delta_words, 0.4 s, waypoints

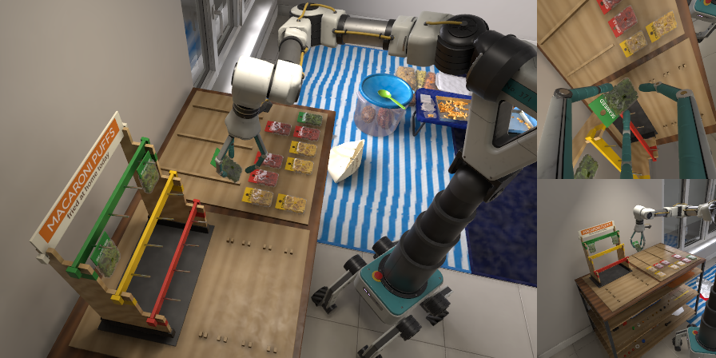R -59 754 635, -15 99 3, 31 7 -95, 59, tips 0 -37 199, 29 17 199, -32 19 199. Base. Camera 1020, 3 79 62, 100 -4 0

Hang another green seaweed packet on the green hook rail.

R left 54 up 46 near 156 tipaway 5 tipleft 23 close 3t500502500i500500500m502498499 B500500500
